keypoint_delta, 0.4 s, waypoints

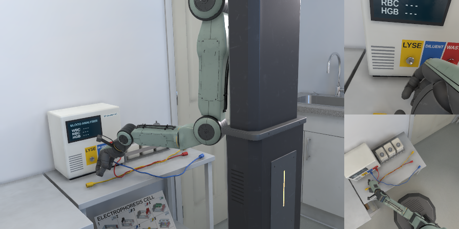R -349 503 1231, -47 87 -14, -30 -1 95, 12, tips 23 34 129, 23 79 131, 8 52 90, -14 48 80. Base. Camera 550, -1 21 98, 100 5 0

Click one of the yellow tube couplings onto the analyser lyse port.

R491517500521501475503502477t500500500i500500501m500500500r500500500 B500500500
